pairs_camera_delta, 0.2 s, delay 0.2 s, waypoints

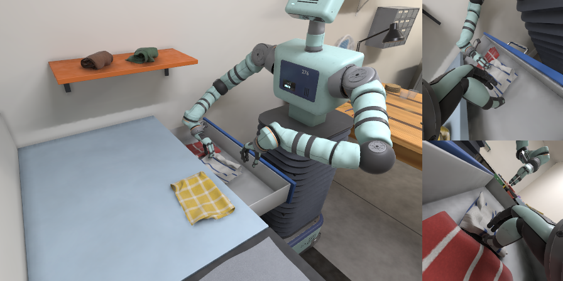R -10 72 1216, 15 94 30, 55 17 -82, 18, tips 12 24 104, 17 55 105, 4 54 105. L 154 85 1001, -4 85 53, 57 46 -69, 29, tips 13 -18 104, 18 -60 105, 3 -60 105. Base. Camera 1414, 3 -84 -53

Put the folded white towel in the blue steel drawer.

R: position x=-2 y=-13 z=-4 rotation rx=-0.2 ry=+0.0 rz=-0.1 grip=+12 thumb thumb_x=+0 thumb_y=-6 thumb_z=+0 index index_x=+0 index_y=+6 index_z=+0 middle middle_x=+0 middle_y=+6 middle_z=+0 | L: rotation rx=-0.1 ry=+0.1 rz=-0.1 grip=+1 thumb thumb_x=+0 thumb_y=+0 thumb_z=+0 index index_x=+0 index_y=+0 index_z=+0 middle middle_x=+0 middle_y=+0 middle_z=+0 | base forward=+0 left=+0 turn_left=+0.0
